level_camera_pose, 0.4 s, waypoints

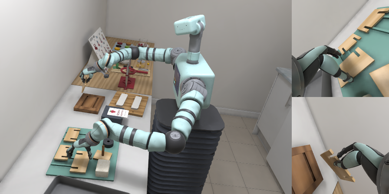R -281 680 1338, -23 93 27, -95 -16 -26, 2, tips 14 31 105, 20 46 104, 1 45 103. L -190 790 816, 0 100 0, 100 0 -1, 74, tips 13 4 105, 18 -83 106, 3 -83 106. Base. Camera 1710, 6 48 87, 99 -13 0
R430670585477593527405484474002t500500500i500500500m500500500 L453698454500600500600500499074t500500500i500500500m500500500 B500500500

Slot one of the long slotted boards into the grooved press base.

R431682579483595527402487486000t501525489i498488494m503490494 L453698454500600500600500499075t501500500i500501500
